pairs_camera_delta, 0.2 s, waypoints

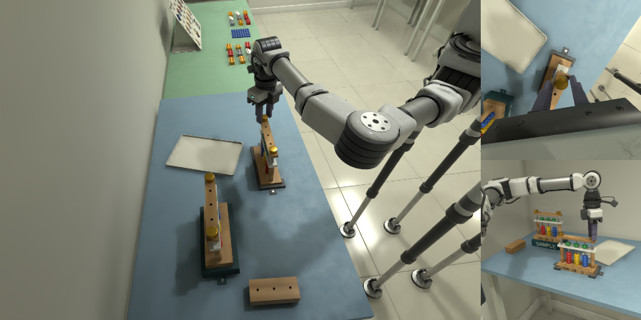R 79 -145 856, 3 66 75, 74 -52 42, 34. Base. Camera 1521, -4 -67 -75

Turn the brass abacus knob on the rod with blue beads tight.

position x=+0 y=+0 z=+0 rotation rx=+0.0 ry=-0.1 rz=+0.0 grip=-3 | base forward=+0 left=+0 turn_left=+0.0
